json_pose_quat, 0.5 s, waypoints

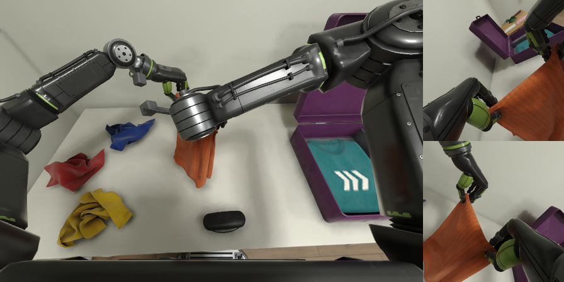R 431 11 324, 20 -5 -98, 95 -24 21, 2, tips 19 29 123, 21 48 125, 3 45 124, -12 47 121, -28 49 109. L 574 107 314, 8 -16 -98, -43 89 -18, 4, tips 14 -28 123, 21 -47 124, 5 -47 125, -13 -48 122, -28 -49 110. Base. Head 0 52. Camera 100 2 674, 61 0 -79, 0 -100 0
{"right": {"position": [0.431, 0.011, 0.324], "rotation": [0.081, 0.783, 0.613, 0.065], "gripper": 0.002, "thumb": [0.019, 0.029, 0.123], "index": [0.021, 0.048, 0.125], "middle": [0.003, 0.045, 0.124], "ring": [-0.012, 0.047, 0.121], "little": [-0.028, 0.049, 0.109]}, "left": {"position": [0.574, 0.107, 0.314], "rotation": [0.020, -0.222, 0.971, -0.089], "gripper": 0.004, "thumb": [0.014, -0.028, 0.123], "index": [0.021, -0.047, 0.124], "middle": [0.005, -0.047, 0.125], "ring": [-0.013, -0.048, 0.122], "little": [-0.028, -0.049, 0.110]}, "base": [0.000, 0.000, 0.000], "head": [0.001, 0.906]}

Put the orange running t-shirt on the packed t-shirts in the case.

{"right": {"position": [0.458, -0.010, 0.366], "rotation": [0.121, 0.702, 0.691, 0.122], "gripper": 0.000, "thumb": [0.020, 0.065, 0.107], "index": [0.018, 0.027, 0.114], "middle": [0.005, 0.037, 0.119], "little": [-0.028, 0.050, 0.109]}, "left": {"position": [0.567, 0.127, 0.355], "rotation": [0.054, -0.321, 0.934, -0.151], "gripper": 0.000, "thumb": [0.020, -0.065, 0.107], "index": [0.019, -0.027, 0.114], "middle": [0.005, -0.036, 0.119], "ring": [-0.012, -0.047, 0.122]}, "head": [-0.001, 0.907]}
